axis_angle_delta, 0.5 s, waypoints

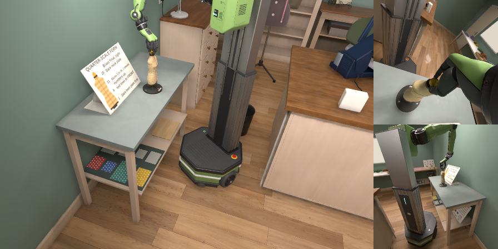R 375 -293 1058, 2 1 -100, -31 95 1, 15, tips 16 26 124, 15 67 126, 7 45 69, -11 42 61. Base. Camera 1221 1092 1811, -50 -59 -64, -79 61 6

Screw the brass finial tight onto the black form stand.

position: 0.0 0.0 0.0; gripper: 0.5; thumb: -1.8 0.7 -0.1; index: 1.6 -0.7 -0.1; middle: 0.0 0.0 -0.1; ring: 0.0 0.0 -0.1
base: 0.0 0.0 0.0
